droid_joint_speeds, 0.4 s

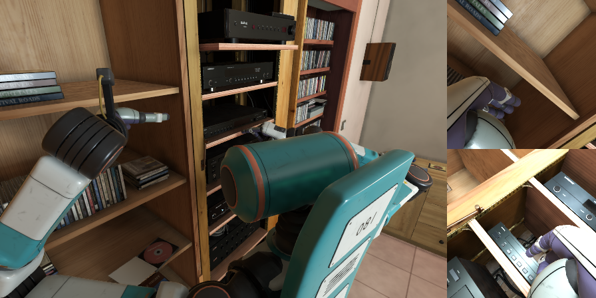R joints 94 98 -70 130 96 -21 -3, 445 -276 415, 73 29 -62, 45 47 76, 65, tips 15 -10 122, 15 104 118, 7 36 86, -9 31 78, -18 32 71. L joints 92 51 -10 130 -98 98 -49, 327 164 614, 42 -90 -14, -90 -43 7, 93, tips 15 10 122, 21 -103 119, 4 -105 123, -13 -106 119, -28 -102 98. Torso joints 682. Camera -184 314 740, 75 -54 -38, -59 -81 -1

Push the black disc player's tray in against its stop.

done
